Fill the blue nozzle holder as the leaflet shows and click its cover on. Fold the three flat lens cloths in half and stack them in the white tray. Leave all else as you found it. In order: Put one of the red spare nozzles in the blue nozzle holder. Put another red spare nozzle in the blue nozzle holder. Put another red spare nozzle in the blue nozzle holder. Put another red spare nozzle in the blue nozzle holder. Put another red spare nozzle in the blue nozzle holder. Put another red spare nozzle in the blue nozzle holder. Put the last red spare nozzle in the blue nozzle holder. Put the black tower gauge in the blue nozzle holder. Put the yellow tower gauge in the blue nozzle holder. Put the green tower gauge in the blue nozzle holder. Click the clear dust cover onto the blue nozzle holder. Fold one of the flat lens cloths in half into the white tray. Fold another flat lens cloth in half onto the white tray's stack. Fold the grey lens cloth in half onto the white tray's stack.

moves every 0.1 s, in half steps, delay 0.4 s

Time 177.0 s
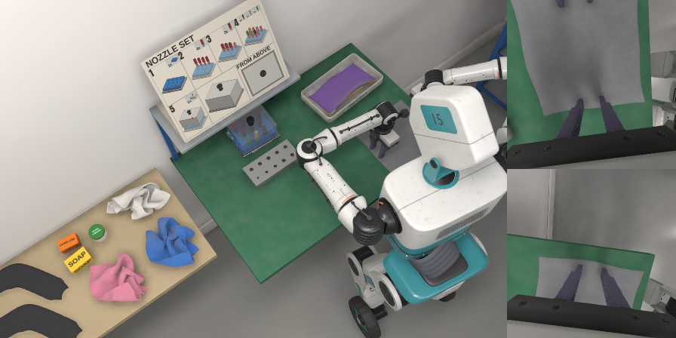C562 R621939523500600500557500417045e690845511 L577939493500600500557500418038e511871456

hold
R500506500500500500500
hold
hold
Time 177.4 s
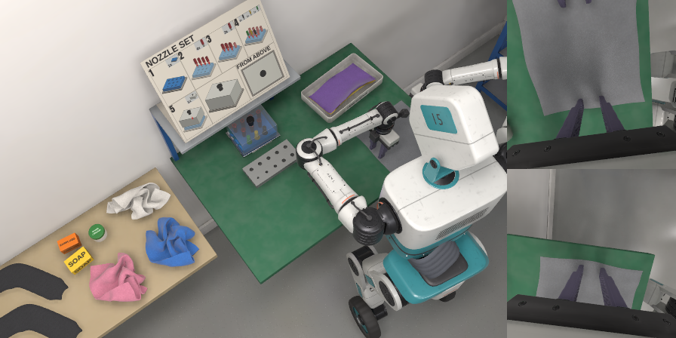C562 R621939523500600500557500418032e690845511 L577939493500600500557500418038e511871456

hold
R499506502500500500493 L499506502500500500493
hold
hold
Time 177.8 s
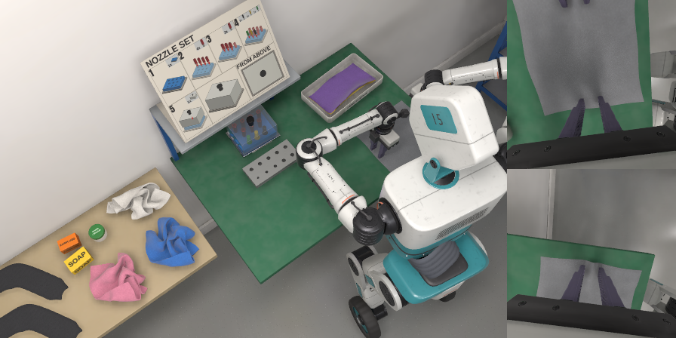C562 R621939523500600500557500418032e690845511 L577939493500600500557500418032e511871456

hold
hold
hold
R502506501499500502494 L500506500500500500493
